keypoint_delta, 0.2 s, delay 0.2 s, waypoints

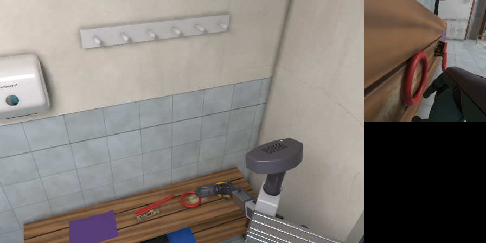R 176 1703 1438, -39 60 70, -88 0 -48, 19, tips 16 21 122, 15 74 123, 7 36 87, -9 31 78, -18 32 70. Camera 1750, 2 61 79, 100 -3 0

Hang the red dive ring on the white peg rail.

R496510498503500502495500498t500499500i500500500m500501500r499500500l500500500
